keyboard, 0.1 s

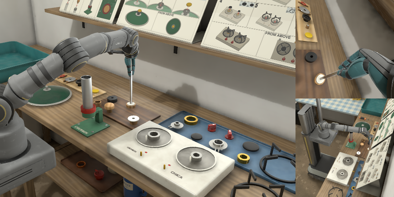R -66 503 1300, 1 100 0, 12 0 99, 3, tips 13 30 105, 18 44 106, 3 48 106. Base. Camera 1499, 1 43 90, 100 -2 0

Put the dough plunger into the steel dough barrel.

> r1 x3 thumb 1 5 -3 index 0 -2 -2
